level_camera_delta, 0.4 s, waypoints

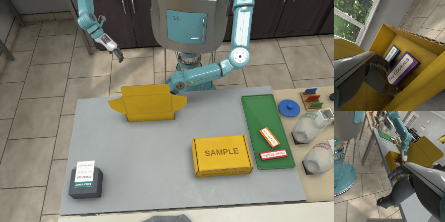R -323 1027 1003, 6 100 6, 74 0 -68, 69, tips 15 5 125, 21 89 125, 4 89 125. L -101 1146 723, -1 97 -26, 100 2 4, 58, tips 15 -10 125, 22 -83 126, 4 -83 125. Base. Camera 1950, -4 84 53, 100 5 0

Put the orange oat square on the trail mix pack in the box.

R500500500500500500501t500500500i500500500m500500500 L517429509500500500501t500500500i500500500m500500500 B500500500
